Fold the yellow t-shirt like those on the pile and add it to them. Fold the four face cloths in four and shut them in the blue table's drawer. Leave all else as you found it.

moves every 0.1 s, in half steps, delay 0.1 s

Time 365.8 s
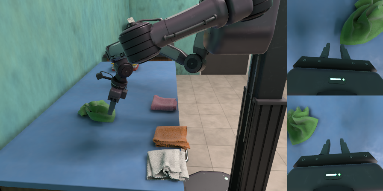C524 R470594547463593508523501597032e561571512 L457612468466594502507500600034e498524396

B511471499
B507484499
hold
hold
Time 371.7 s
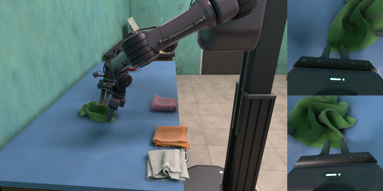C524 R438628515471591471430500571032e532552551 L453628477462593503507500600030e498531408

hold
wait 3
R503504498500500500490 L503504498500500500490
R505504497500500500490 L503504501500500500490
R507504496500500500490 L504504503499500498490
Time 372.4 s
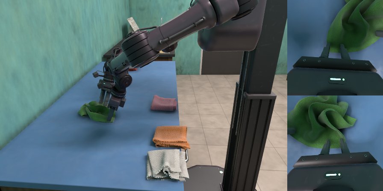C524 R438628515471591471430500571032e532553551 L453628477462592503506500600033e498531408

L504504503
R507506496 L503504501500500500490
R507504496501500497490 L504504503
R509504495501500497490 L504504503500500500490
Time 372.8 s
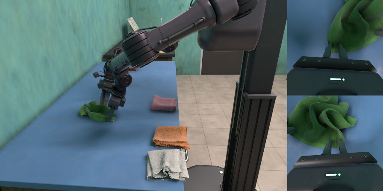C524 R439628515470591471430500571022e533553551 L453628478462592502506500600023e498532409

R507506496500500500490 L502504503
R507504496500500500490 L503504501499500498493
R508506498502500499494 L503504501500500500493
R508506498502500499494 L504506503
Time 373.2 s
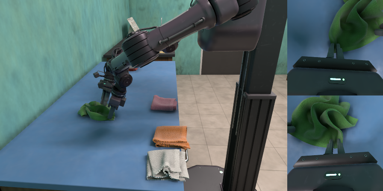C524 R439628514470591471430500571012e533553551 L453628478462593502506500600005e498532410

R508506498499500498494
L503504501501500497500
hold
hold
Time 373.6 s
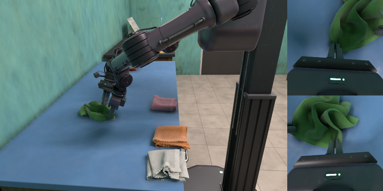C524 R440628514470591471430500571005e533553552 L453628479462593502506500600005e498532410

hold
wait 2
Le506514499
Le518534492
R504506500502500499500 Le527546487
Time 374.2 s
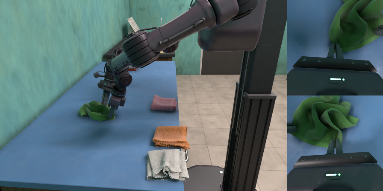C524 R440628514471591471430500571005e533554552 L453628479462593502506500600005e500535409

Le532550487
Le535550489
Le537548493
Le537546496
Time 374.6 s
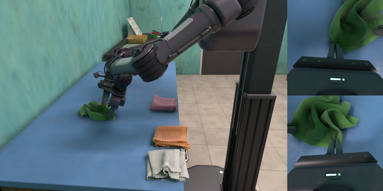C524 R440628514471591471430500571005e533553551 L453628479463593502506500600005e507545406

Le537544497
Le539540501
Le540538503
Le539536504
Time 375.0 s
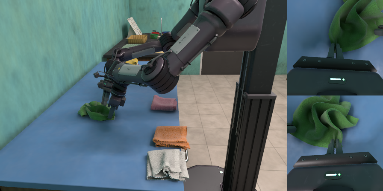C524 R440628514471591471430500571005e533553551 L453628479463593502506500600005e516554406

Le540534505
Le539530508
L502504499e536526507
R506496499500504500500 L503496496499500503500e524518502
